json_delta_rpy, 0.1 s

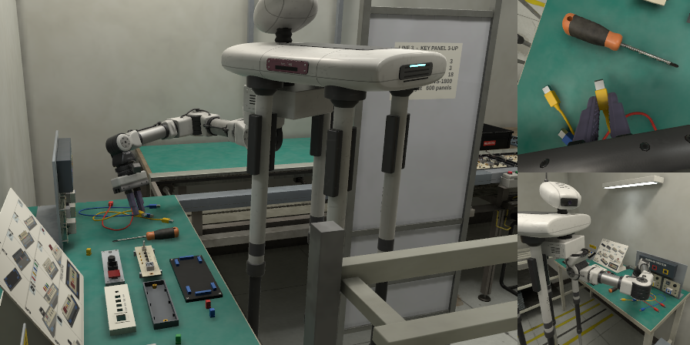R 499 308 64, -39 -2 -92, -5 100 0, 14. Base. Camera -837 1259 677, 63 -72 -28, -75 -66 3

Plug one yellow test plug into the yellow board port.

{"arm": {"position": {"x": 7.1, "y": 3.6, "z": 1.1}, "rotation": {"roll": 0.2, "pitch": 0.2, "yaw": -7.6}, "grip": 0.00}}
